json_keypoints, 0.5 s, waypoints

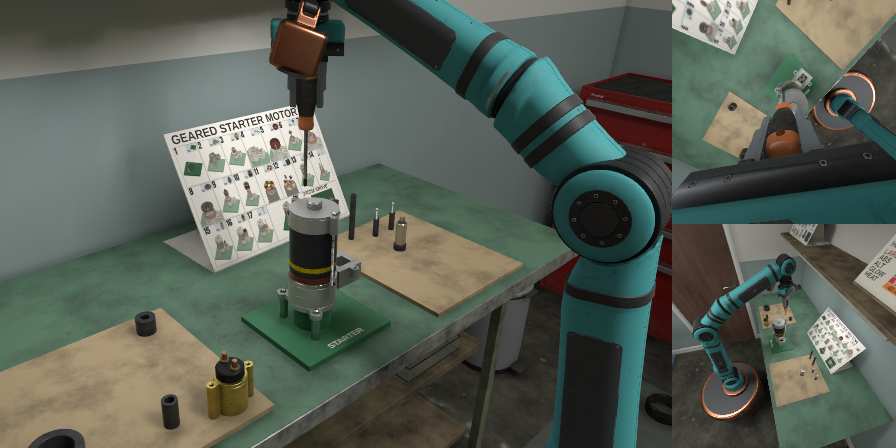R 613 -14 408, 1 -1 -100, -76 -65 0, 31. Base. Camera 8 739 654, 52 -73 -44, -80 -59 4
{"arm": {"points": [612.3, -13.2, 527.5, 632.9, 2.4, 407.5, 593.7, -30.9, 407.5]}, "base": [0.0, 0.0, 0.000]}

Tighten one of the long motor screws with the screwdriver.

{"arm": {"points": [617.7, 3.6, 524.7, 632.9, 19.0, 404.8, 604.3, -11.6, 404.6]}, "base": [0.0, -0.2, 0.000]}
